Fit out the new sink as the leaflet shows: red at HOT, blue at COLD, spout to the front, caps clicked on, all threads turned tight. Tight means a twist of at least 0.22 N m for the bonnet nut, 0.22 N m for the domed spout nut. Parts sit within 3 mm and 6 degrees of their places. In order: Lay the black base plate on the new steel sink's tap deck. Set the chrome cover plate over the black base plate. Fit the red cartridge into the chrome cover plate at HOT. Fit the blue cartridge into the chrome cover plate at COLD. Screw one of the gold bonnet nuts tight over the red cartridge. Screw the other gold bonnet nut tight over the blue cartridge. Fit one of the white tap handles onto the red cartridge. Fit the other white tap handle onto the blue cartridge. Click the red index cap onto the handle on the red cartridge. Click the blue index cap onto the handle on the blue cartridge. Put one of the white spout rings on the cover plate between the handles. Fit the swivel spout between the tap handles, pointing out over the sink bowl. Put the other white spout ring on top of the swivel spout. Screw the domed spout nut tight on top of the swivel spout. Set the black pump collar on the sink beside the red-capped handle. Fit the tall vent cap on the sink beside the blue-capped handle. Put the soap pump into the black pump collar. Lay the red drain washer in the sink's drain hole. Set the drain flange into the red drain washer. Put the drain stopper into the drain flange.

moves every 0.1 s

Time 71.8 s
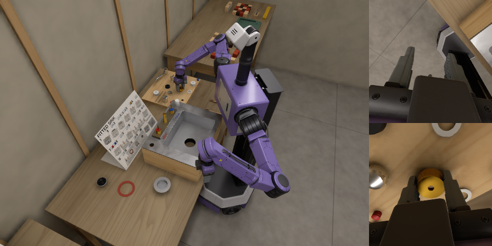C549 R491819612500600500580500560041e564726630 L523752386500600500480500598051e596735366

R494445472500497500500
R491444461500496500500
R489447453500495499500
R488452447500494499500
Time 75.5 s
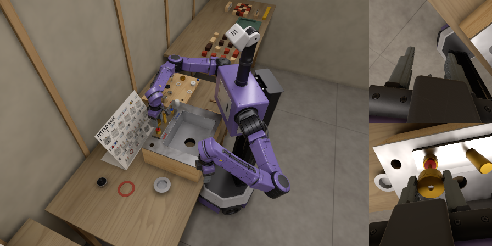C549 R461764476500600500539500592041e485718556 L523752386500600500480500598051e596735366

R500506501
R500506501
R500506500
R500506500
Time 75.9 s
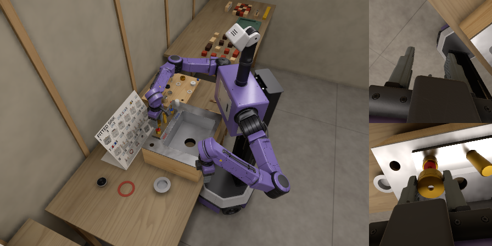C549 R461766476500600500539500592041e484720556 L523752386500600500480500598051e596735366

R500506500
R500508500
R500513500
R500519500
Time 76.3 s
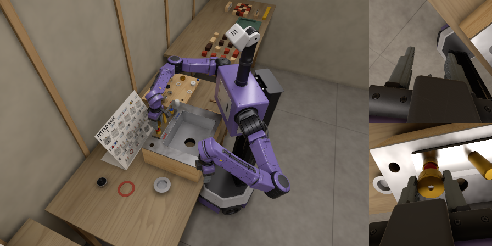C549 R461768476500600500539500592041e484721556 L523752386500600500480500598051e596735366

R500523501
R500523501500501500500
R500519501500508500500
R500513500500515500500
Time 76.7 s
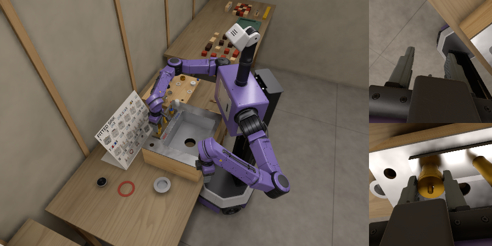C549 R461776476500600500541500591041e484725557 L523752386500600500480500598051e596735366

R500507500500521500500
R501504500500524500500
R501502500500525500500e500508499
R500501500500524500500
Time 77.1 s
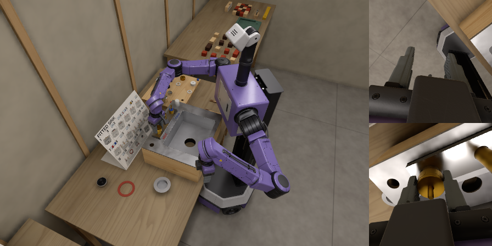C549 R461778476500600500562500578041e484727557 L523752386500600500480500598051e596735366

R500501500500517500500
hold
hold
R501499500500501500500
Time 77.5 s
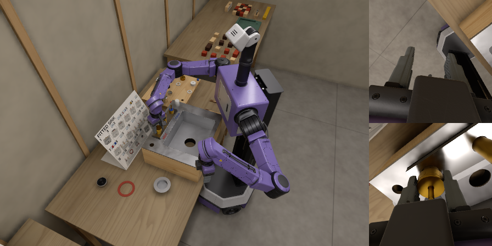C549 R461778476500600500573500568041e484729556 L523752386500600500480500598051e595735366

hold
hold
R500503500
R500506500500504500500
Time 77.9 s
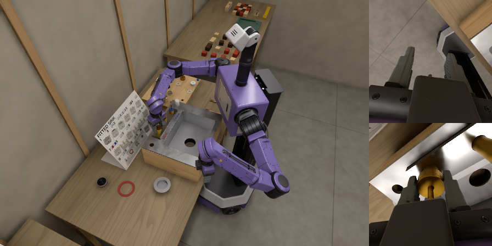C549 R461778476500600500573500568041e484729556 L523752386500600500480500598051e595735366

R500506501500523500500
R500504501500545500500e501514500
R500501500500563501500e502517500
R501501500500571500500
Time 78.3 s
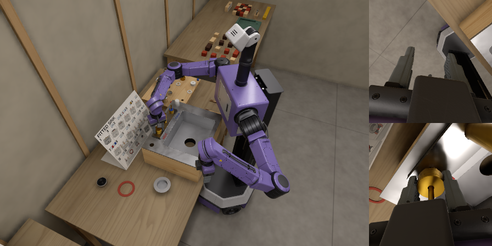C549 R461780476500600500593500537041e484732556 L523752386500600500480500598051e595735366

R500501500500574500500
R500501500500575500500
R500501500500575500500
R500501500500575501500e503519495
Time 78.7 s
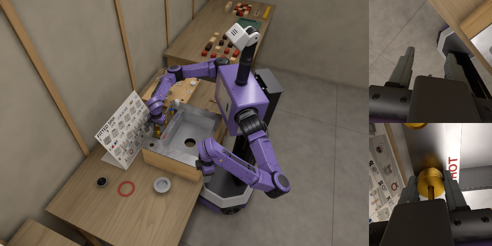C549 R461780476500600500590500457041e485737555 L523752386500600500480500598051e596735366

R500501500500574501500
R500501500500575501500
R500501500500575500500
R500501500500575500500
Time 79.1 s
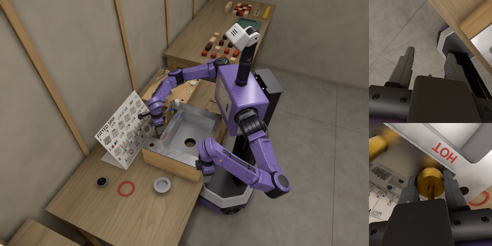C549 R461780476500600500529500404041e486743554 L523752386500600500480500598051e596735366

R500501500500574500500e506520493
R500501501500574500500
R500501501500575500500
R500501501500575500500
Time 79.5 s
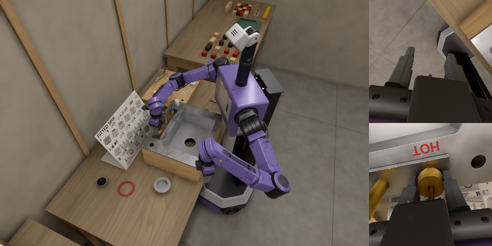C549 R461780476500600500450500413041e488749552 L523752386500600500480500598051e596735366

R500501501500575500500e504510495
R500501501500575500500e502505498
R500501501500575500500e501502499
R500501501500573500500e501502500
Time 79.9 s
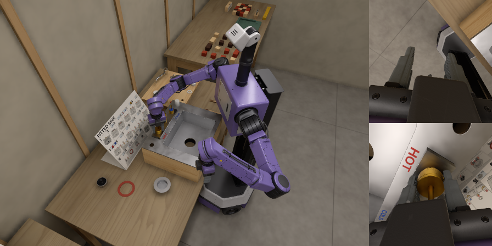C549 R461780476500600500402500479041e489751551 L523752386500600500480500598051e596735366

R500501501500565500500e500500501
R500501501500555500500
R500501501500541500500
R500501501500529500500
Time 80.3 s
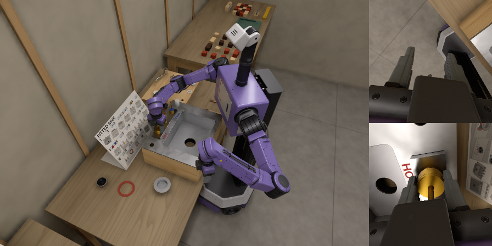C549 R461780476500600500407500538041e489752550 L523752386500600500480500598051e596735366

R500501501500517500500
R500501501500509500513
hold
hold
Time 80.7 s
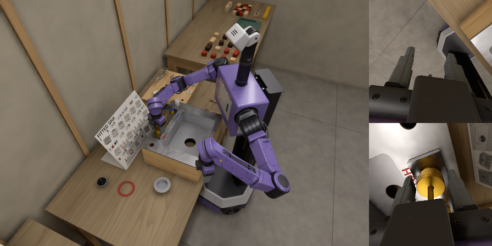C549 R461780476500600500417500556054e490753550 L523752386500600500480500598051e596735366

hold
R501500500500496500500
R501500500500477500500
R500500500500456500500
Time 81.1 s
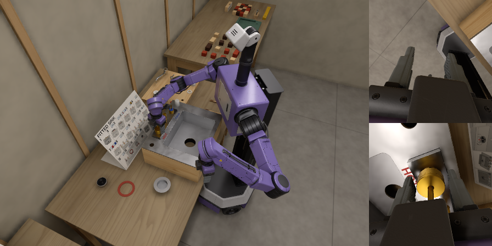C549 R461780476500600500414500552054e490752550 L523752386500600500480500598051e596735366

R500499500500438500500
R500499500500431500500
R500500500500429500500
R500500500500428500500
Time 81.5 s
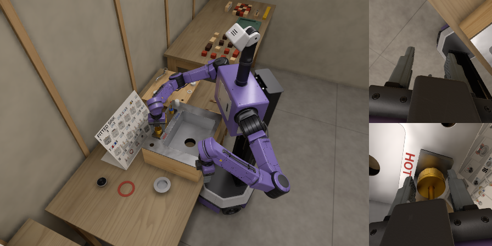C549 R461780476500600500401500483054e488747552 L523752386500600500480500598051e596735366

R500500500500428500500
R500499500500428500500
R500500501500428500500
R500500501500428499500
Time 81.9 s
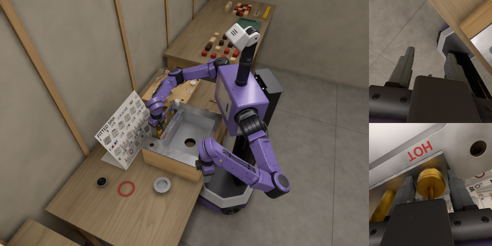C549 R461780476499600501443500418054e486741554 L523752386500600500480500598051e596735366

R500500500500428499500e497485503
R500499500500428499500
R500499500500428500500
R500499501500428500500
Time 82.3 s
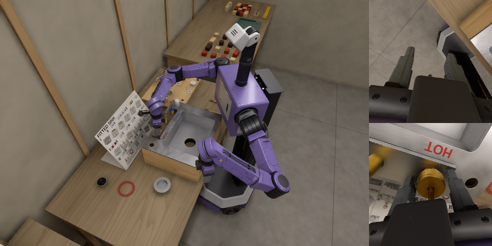C549 R461780476500600501520501402054e485736555 L523752386500600500480500598051e596735366

R500500501499428500500
R500500500500428499500
R500500500500428499500e499486501
R500499500500428500500
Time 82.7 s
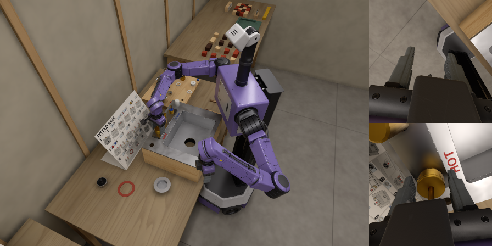C549 R461780476500600501578500438054e484730556 L523752386500600500480500598051e596735366

R500499500500428500500
R500500500500428500500
R500500500500428499500
R500500500500428499500e500491500
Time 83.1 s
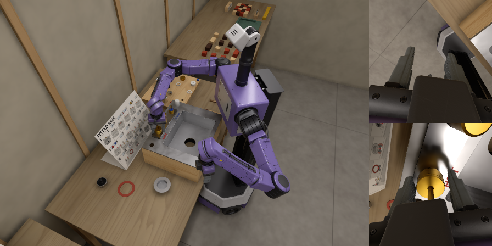C549 R461780476499600501597500522054e484726556 L523752386500600500480500598051e596735366

R500499500500428499500
R500500500500429500500
R500499500500436500500
R500500501500446500500
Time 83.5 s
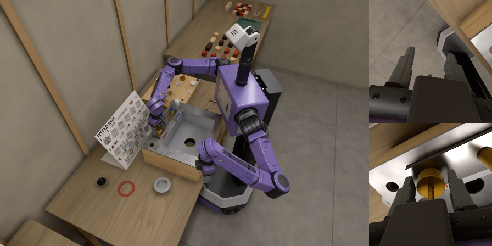C549 R461780476500600500554500584054e484722556 L523752386500600500480500598051e596735366

R500499500500459500500
R500500501500471499500
R500500500500483499500
hold
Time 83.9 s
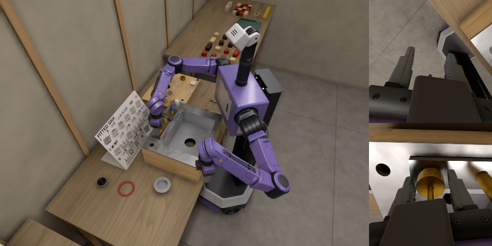C549 R461780476500600500517500598054e484720556 L523752386500600500480500598051e596735366

hold
hold
hold
R500500500500500500460
R500500500500500500460
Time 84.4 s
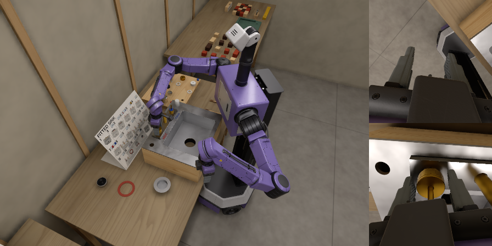C549 R461780476500600500515500599054e484720556 L523752386500600500480500598051e596735366

R500500500500500500460
R500500500500500500490
R500500500500504500490
R500500500500522501490
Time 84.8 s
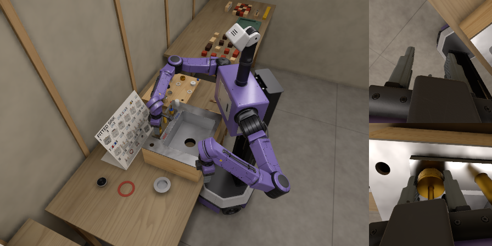C549 R461780476500600500517500599042e484720556 L523752386500600500480500598051e596735366

R500500501500544501500
R500500501500561501500e499512501
R500500500500569501500
R500500500500571500500
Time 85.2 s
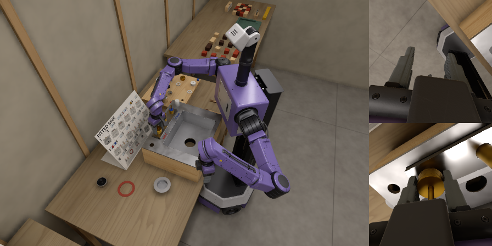C549 R461780476500600501572500569042e484723556 L523752386500600500480500598051e596735366

R500500500500572500500
R500500500500572501500
R500500500500573501500
R500500500500573501500e501516502
